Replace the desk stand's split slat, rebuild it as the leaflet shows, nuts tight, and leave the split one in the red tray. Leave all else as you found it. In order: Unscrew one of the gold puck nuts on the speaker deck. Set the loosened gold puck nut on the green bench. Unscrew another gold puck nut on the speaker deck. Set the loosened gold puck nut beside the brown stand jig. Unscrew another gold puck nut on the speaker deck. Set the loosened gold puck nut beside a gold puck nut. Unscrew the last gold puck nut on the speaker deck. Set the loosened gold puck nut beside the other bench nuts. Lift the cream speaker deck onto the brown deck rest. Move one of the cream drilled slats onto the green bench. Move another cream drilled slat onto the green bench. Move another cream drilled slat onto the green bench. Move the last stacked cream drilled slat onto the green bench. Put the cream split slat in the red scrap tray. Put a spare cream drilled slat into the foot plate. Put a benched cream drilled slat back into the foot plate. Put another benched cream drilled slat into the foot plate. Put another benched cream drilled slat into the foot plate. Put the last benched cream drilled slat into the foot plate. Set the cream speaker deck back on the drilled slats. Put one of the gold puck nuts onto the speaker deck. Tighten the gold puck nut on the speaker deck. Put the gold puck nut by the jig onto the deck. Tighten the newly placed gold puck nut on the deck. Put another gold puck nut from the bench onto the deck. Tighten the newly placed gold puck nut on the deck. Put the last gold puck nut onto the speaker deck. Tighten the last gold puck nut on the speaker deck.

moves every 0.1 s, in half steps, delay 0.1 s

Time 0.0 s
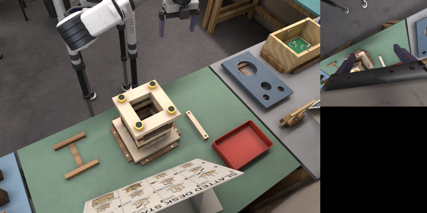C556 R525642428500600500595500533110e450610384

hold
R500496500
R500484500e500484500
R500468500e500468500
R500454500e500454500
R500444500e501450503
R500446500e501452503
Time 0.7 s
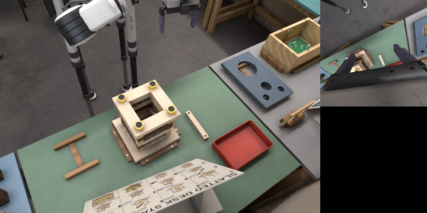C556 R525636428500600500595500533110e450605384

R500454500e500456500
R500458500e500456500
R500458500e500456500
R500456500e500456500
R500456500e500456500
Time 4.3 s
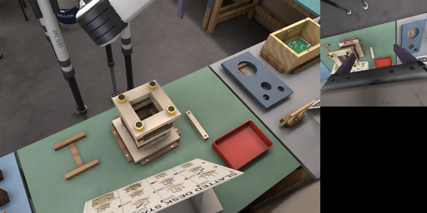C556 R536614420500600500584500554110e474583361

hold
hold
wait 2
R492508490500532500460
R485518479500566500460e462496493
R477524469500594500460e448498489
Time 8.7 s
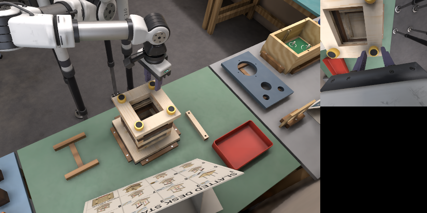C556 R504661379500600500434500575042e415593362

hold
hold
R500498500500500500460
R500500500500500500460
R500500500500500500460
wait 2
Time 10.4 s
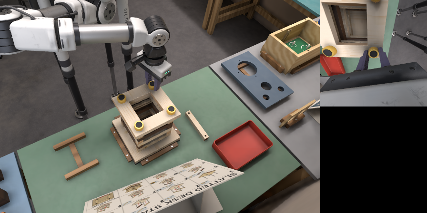C556 R504663379500600500415500553028e416598360

R501500498500380500500e501550482
R501500498500378500500
R501500498500378500500
R501500498500380500500
R501500498500380500500e506548487
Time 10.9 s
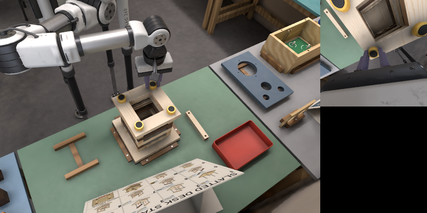C556 R504663379500600500411500454027e417609356

R501500498500378500500
R501500498500378500500
R501498498500378500500
R501500498500380500500e498504499
R501500498500380500500
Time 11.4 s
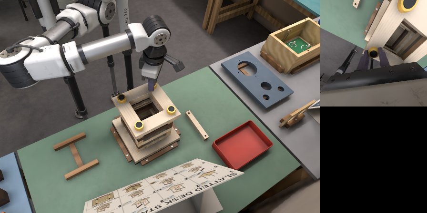C556 R504662379499600500485500401027e418617354

R501500498500380500500e498504499
R501500498500378500500e497496501
R501500498500378500500
R501500498500378500500e496490502
R501500498500380500500e496490502
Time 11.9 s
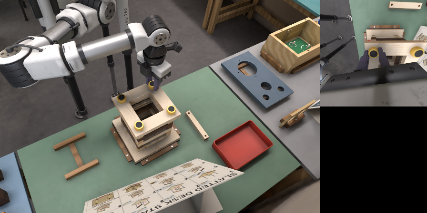C556 R504662379500600500577500437027e418617354

R501500498500380500500
R501500498500380500500e503504499
R501500498500378500500e497496501
R501500498500380500500
R501500498500380500500e500502500
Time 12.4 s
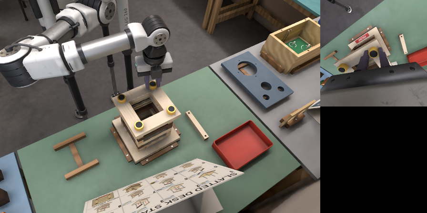C556 R504662379500600500594500535027e418616355

R501498498500380500500e502494501
R501500498500378500500
R501500498500386500515
R499500497500426500500
R499500497500468500500
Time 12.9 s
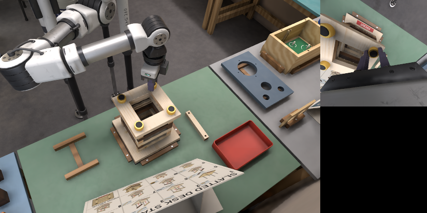C556 R504662379500600500518500598028e418620354

hold
hold
hold
R502500501500508500500
R502500501500546500500
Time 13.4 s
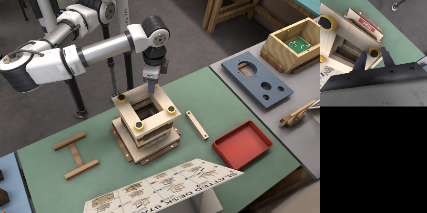C556 R504662379500600500516500599042e418621354

R500500500500590500500
R498500499500616500500
R499500502500620500500
R499500502500620500500
R500498500500620500500
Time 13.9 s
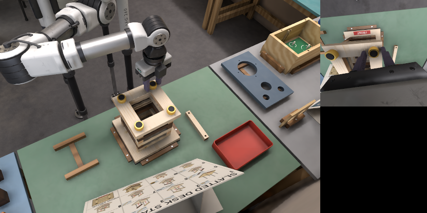C556 R504662379500600500588500548042e417612356

R500500500500620500500e494450513
R500500500500622500500
R500500500500622500500
R500498500501620498500
R500500500501620498500
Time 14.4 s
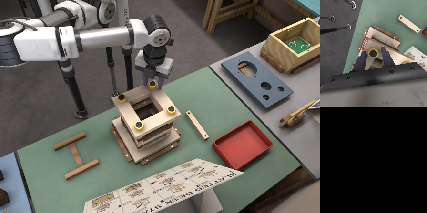C556 R504662379499600499590500457042e416602358

R500500500500620500500e499476509
R500500500500620500500e501490503
R500500500500620500500e499494502
R500500500500622500500e500500500
R500500500500622500500e497500501
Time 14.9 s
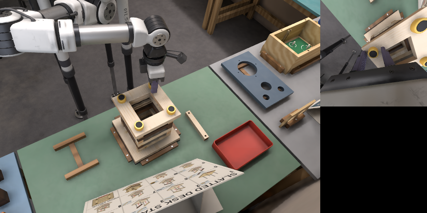C556 R504662379500600500510500400042e416596360

R500500500500620500500e499508497
R500500500500620500500
R502500501500620500500e501504498
R500500500500620500500e499498502
R500500500500620500500e499514495
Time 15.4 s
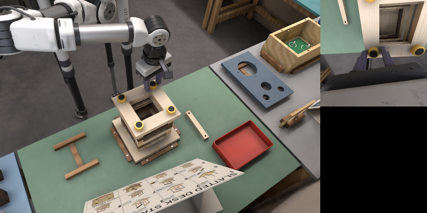C556 R504662379500600500413500450042e416596361

R498500499500622500500e501494503
R500500500500620500500e503502499
R500500500500620500500e503496502
R500500500500620500500
R500500500500614500500e505464515
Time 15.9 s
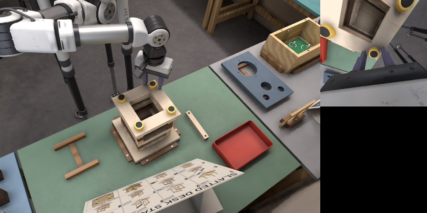C556 R504662379500600500408500540042e416596361

R499500502500576500500
R500500500500532500500
R500500500
R500500500500498500460
R502500501500498500460
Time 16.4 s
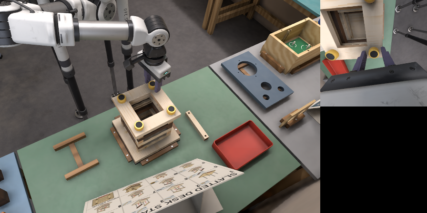C556 R504662379500600500434500575042e416591363

R500500500500500500460
hold
hold
R500500500500500500469
hold
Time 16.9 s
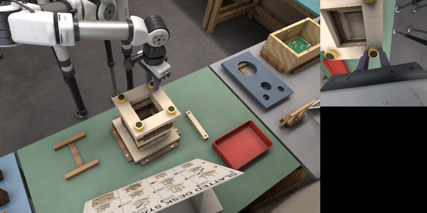C556 R504662379500600500434500575028e416591363

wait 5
R500500500500454500500
R501500498500408500500
R501500498500380500500
R500500500500380500500e501554479
R500498500500380500500
